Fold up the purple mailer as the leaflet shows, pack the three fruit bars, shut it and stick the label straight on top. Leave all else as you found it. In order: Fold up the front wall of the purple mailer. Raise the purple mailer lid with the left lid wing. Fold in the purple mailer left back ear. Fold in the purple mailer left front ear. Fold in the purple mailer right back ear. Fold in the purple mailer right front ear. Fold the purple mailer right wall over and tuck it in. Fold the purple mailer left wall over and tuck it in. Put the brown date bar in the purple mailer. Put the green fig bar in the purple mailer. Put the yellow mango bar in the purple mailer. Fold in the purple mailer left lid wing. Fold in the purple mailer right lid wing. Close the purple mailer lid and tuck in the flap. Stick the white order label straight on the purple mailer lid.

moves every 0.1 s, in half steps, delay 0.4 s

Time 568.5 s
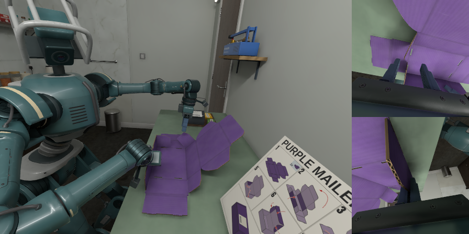C521 R478606390505570571400504504003e427573293 L513589438488599500497500400050e473548495

L498550509e495510512
L493552499
L494550495
L493550489
L493548484
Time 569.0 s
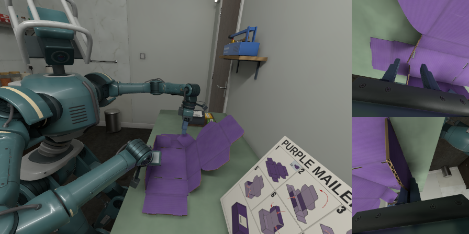C521 R478606390505571571400504504003e427573293 L513595441487599500497500400050e472548498

L495536485
L498518493
hold
hold
hold
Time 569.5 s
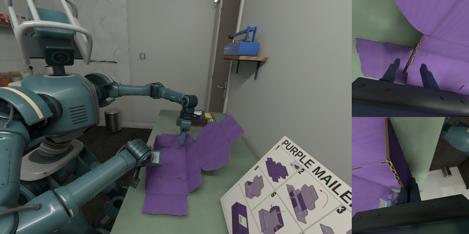C521 R478606390505571571400504504003e427573293 L511608439487599500497500400050e472554498

L500500500502500501460
L500500500502500501460
L501500498500500500460
L500500500500500500460
L500500500
hold
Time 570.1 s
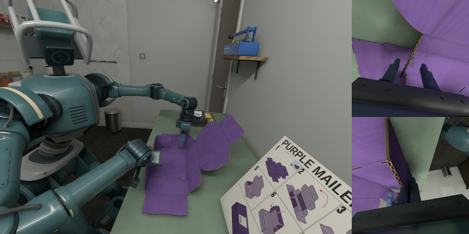C521 R478606390505571571400504504003e427573293 L511609438487599500497500400046e472555497

hold
hold
hold
hold
hold
